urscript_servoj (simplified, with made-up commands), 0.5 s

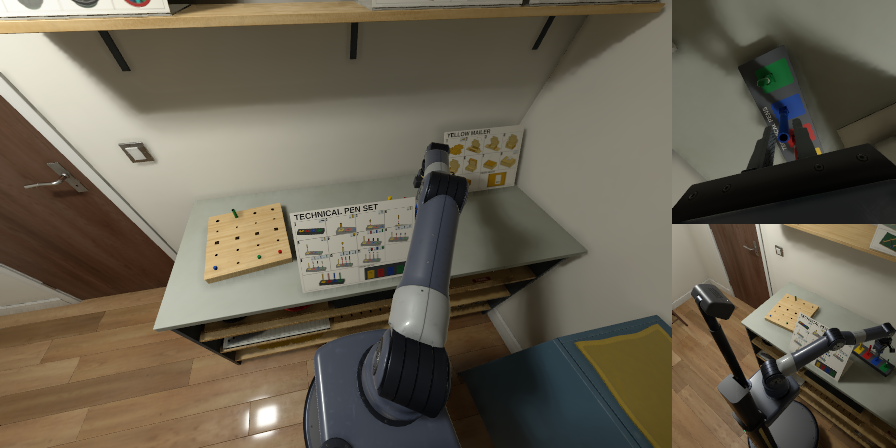R joints 29 77 23 0 80 73, 652 -327 937, 0 -1 -100, -98 20 0, 27. Torso joints 576. Base. Head -9 49. Camera 18 140 1598, 64 -11 -76, -16 -99 0
servoj([0.5029, 1.3352, 0.3968, -0.0070, 1.4028, 1.2754])
rq_move(193)
set_torso([0.576])
set_base([0.000, 0.000, 0.0000])
set_head([-0.1643, 0.8608])

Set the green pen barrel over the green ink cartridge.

servoj([0.5040, 1.3101, 0.3872, -0.0052, 1.4362, 1.2735])
rq_move(186)
set_base([0.000, 0.000, -0.0001])
